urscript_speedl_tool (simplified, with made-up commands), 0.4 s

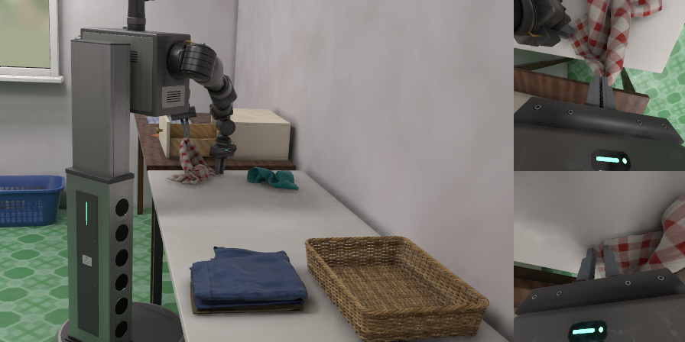R -128 652 2543, -9 100 3, -67 -4 -74, 17. L -280 504 2588, 22 97 -9, -97 21 -14, 3. Base. Camera 666, 1 24 97, 100 -6 0

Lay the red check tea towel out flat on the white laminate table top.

right: speedl(in_tool([0.002, 0.013, 0.000, 0.00, 0.00, 0.00]), a=5)
right: rq_move(237)
left: speedl(in_tool([0.000, 0.000, 0.000, 0.00, 0.00, 0.00]), a=5)
left: rq_move(248)
set_base([0.000, 0.000, 0.000])
